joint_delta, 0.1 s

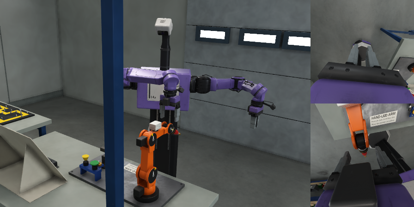R joints 111 9 85 85 -32 -109 139, 449 56 386, -3 2 -100, -49 -87 0, 78. L joints 96 128 90 123 -50 -118 -90, 247 550 290, 0 -1 -100, 82 -57 1, 26. Torso joints 823. Base. Camera 1896 97 925, -95 -8 -31, -9 100 3

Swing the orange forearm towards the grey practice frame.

R476508500462506490462500 L500501500500501499499500 B500500500
